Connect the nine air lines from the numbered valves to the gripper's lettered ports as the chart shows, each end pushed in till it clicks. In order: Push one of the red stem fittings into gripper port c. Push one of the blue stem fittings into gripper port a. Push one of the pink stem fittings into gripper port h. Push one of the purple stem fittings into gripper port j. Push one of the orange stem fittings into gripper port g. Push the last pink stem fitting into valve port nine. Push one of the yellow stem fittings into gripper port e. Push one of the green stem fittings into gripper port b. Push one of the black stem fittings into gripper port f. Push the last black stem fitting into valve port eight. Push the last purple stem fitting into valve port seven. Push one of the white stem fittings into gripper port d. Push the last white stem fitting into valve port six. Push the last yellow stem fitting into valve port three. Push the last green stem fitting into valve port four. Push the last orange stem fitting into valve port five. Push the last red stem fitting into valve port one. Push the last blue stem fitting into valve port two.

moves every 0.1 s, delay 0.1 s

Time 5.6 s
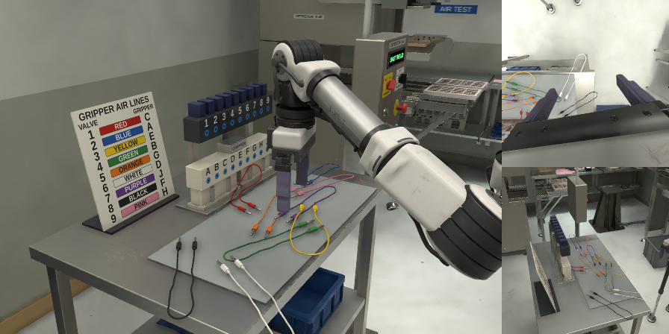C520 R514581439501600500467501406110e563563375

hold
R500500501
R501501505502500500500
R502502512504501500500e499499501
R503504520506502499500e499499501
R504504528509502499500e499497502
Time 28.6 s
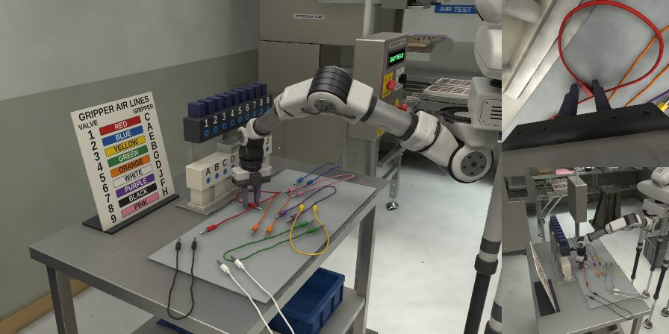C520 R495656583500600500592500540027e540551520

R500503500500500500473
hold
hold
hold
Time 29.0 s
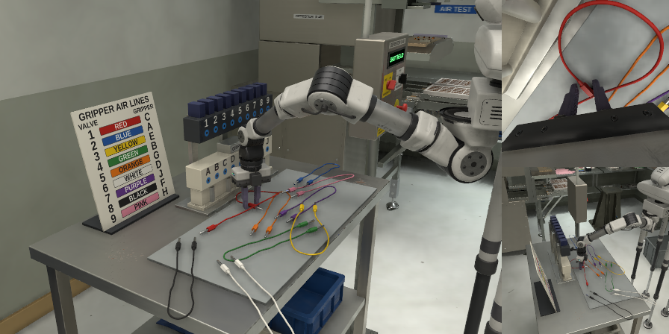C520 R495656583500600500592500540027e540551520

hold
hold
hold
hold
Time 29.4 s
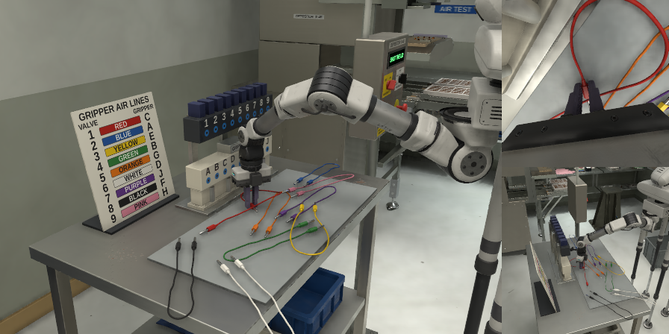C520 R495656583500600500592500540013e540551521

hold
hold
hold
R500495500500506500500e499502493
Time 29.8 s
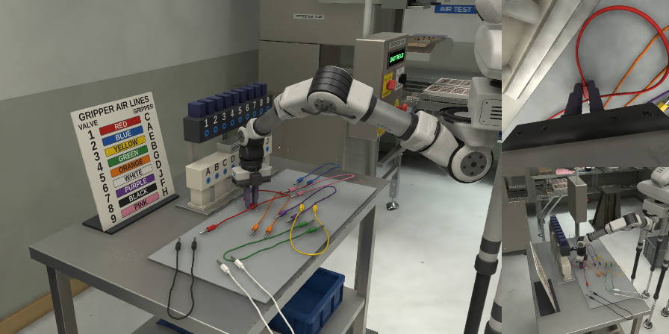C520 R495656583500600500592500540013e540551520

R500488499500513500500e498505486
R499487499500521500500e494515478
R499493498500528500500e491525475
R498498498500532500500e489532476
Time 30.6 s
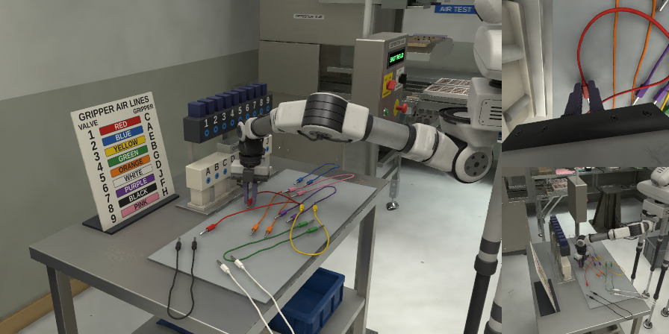C520 R494652583500600500598500479013e536563508

R499500498500534500500e499506495
R499500499500532500500
R499501499500529501500
R499507499500521500500
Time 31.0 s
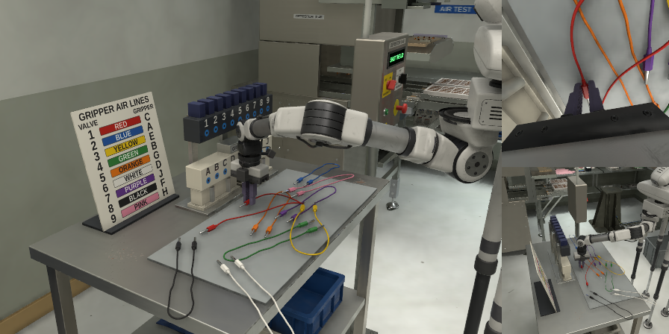C520 R494652582500600500577500437013e536566507

R499512499499514500514
R500511500499506500510
hold
hold
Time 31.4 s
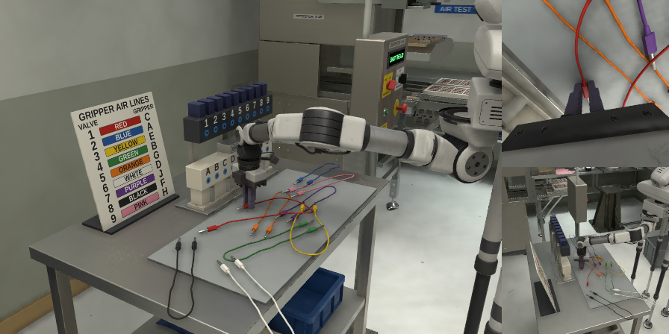C520 R494656582501600500561499421013e535570506

R500499500500500501500e501495501
R500499500498500504500e502490504
R500498500494500508500
R501497500490500512500
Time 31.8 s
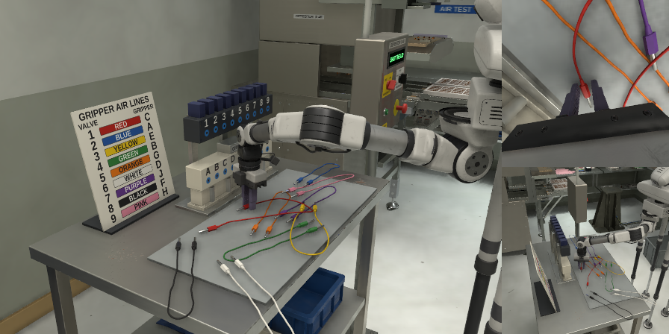C520 R493656582498600499562500421023e535568507

R500495500488500515500e501491515
R500495500488500516500e499499513
R500496500488500515500e498504512
R500496500490500512500
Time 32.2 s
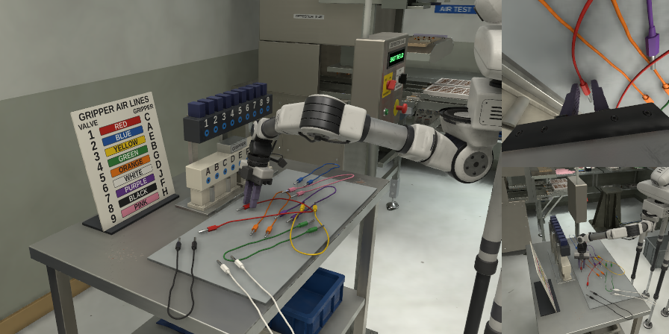C520 R494654582480597484561500421023e536564512

R500497501493500509500
hold
R500500500499500502500
hold
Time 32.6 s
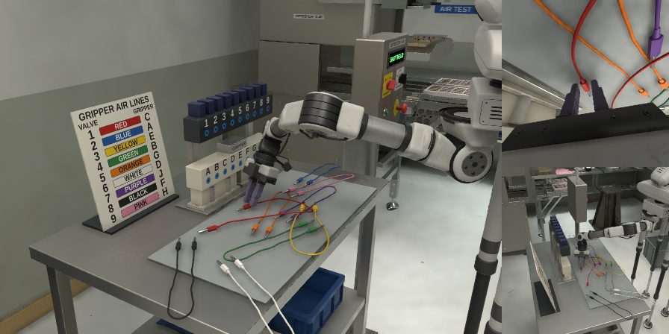C520 R493653582467591474561500421023e535564517

hold
hold
R499500499500498500500
R498501499500496500500
R498502499500495500500
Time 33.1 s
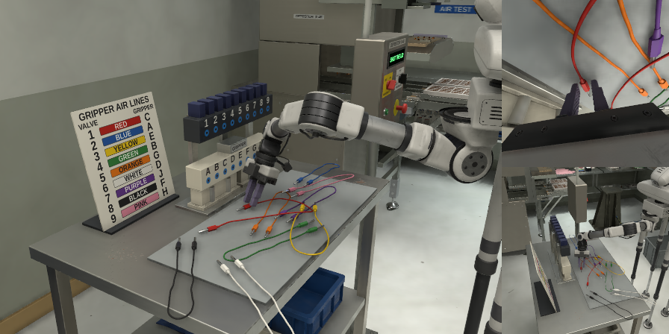C520 R493653582467591474562500421023e535564517

R498504499500496501500
R498505499500496501500
R498507500500497500500
R499505500
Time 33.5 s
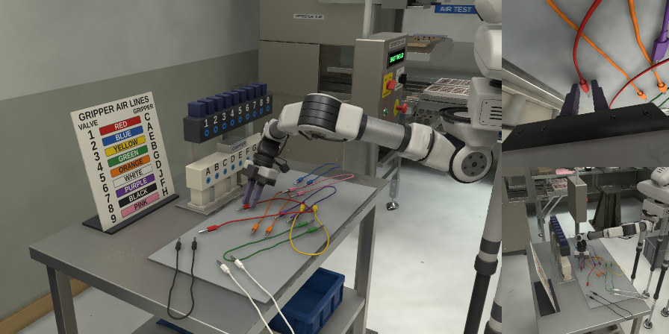C520 R492654581468591472567501425023e535565518

hold
R500503500500500500477
hold
hold
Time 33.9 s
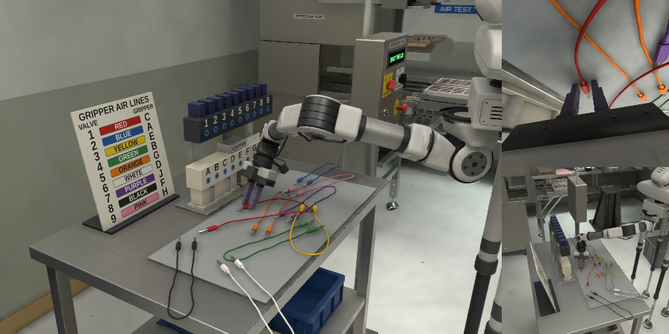C520 R492655581469591471568500426023e535566519

hold
hold
hold
hold
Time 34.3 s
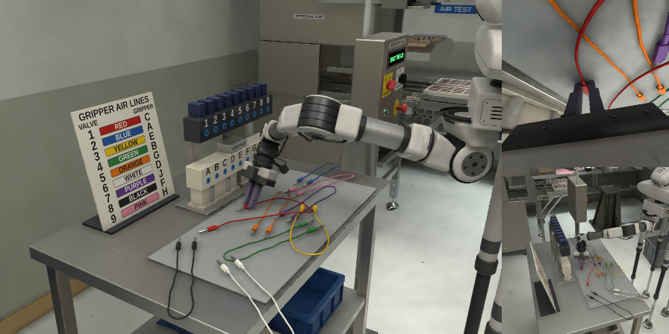C520 R493655581469590471568500426013e535566519

hold
hold
hold
hold
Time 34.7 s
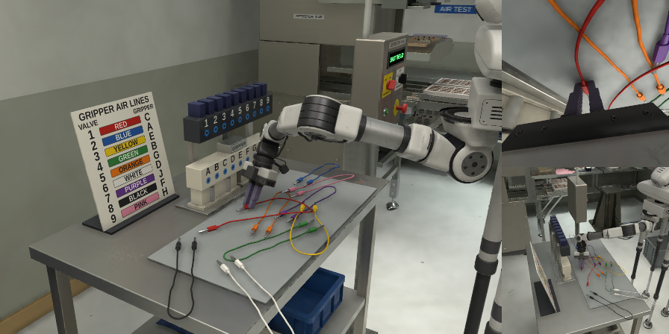C520 R493655581469590471568500426013e535566519

hold
R499488501
R499472500e502494491
R500453500500500501500e504488488
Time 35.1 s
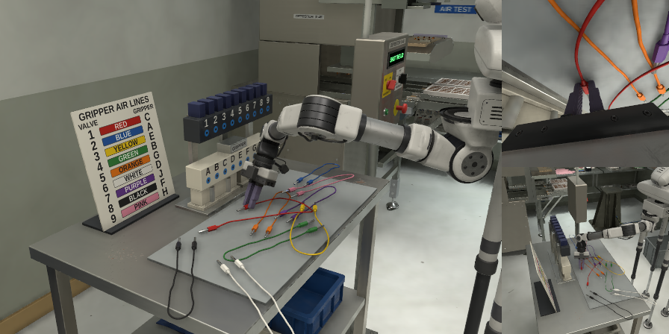C520 R492654581469591471568500426013e535565518

R501444500500501501500e503491487
R501440502499508500500e503493484
R501446502499517500500e503495480
R502462504499527500500e504496477
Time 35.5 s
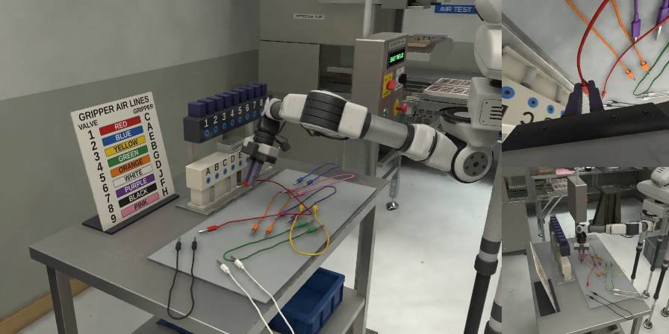C520 R493633582467590473565501424013e536562512

R502478504500533501500e502506473
R503493505500536501500e501513471
R502499505500536501500e502512471
R503501505500536500500e504508473
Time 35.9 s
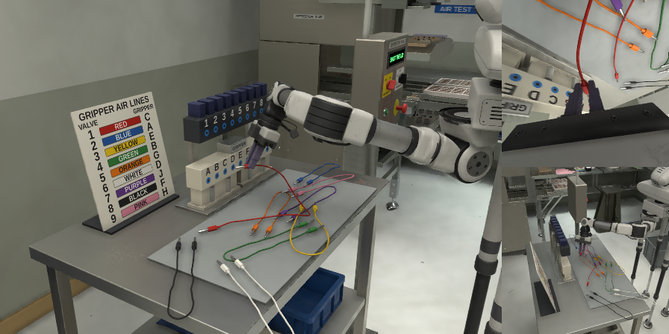C520 R494622583459590488528500404013e537563502

R503501505500536500500e504510474
R503503506500536500500e504512476
R500506507500534501500e502515481
R493514510500529501500e499518490
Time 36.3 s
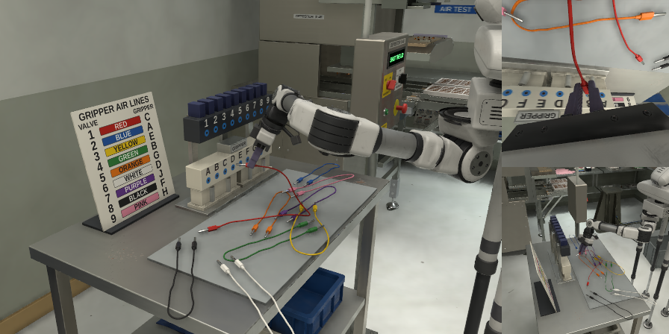C520 R495623586459591509479500402013e539567492

R486521513500523500500
R484524513500514500500
R485520511500506500500
R491512506
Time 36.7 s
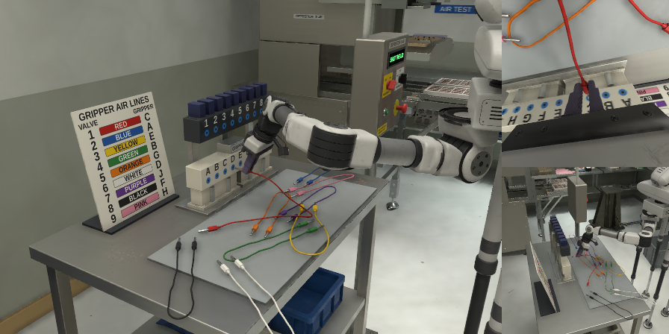C520 R491630590464591522448501415013e538575490

hold
hold
hold
hold
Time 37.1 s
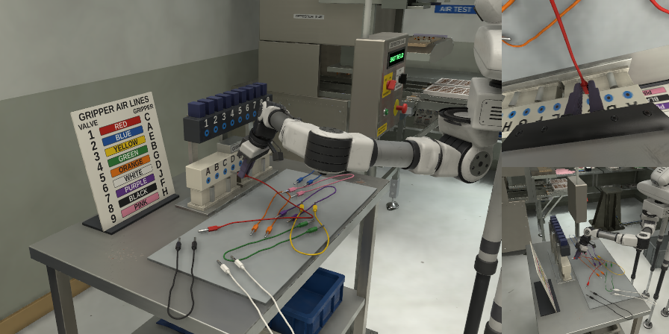C520 R488633592464591523447501415013e537577492

hold
R497501502
R494501505
R492502506
R492502506499501500500
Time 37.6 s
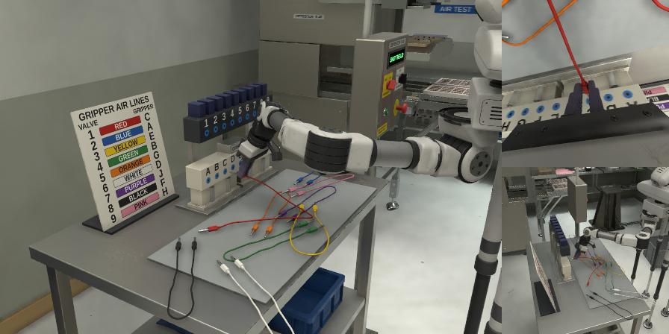C520 R487634593464591523447501415013e536577493

R493501505
R495500504500500500500
R495500503
R494500504
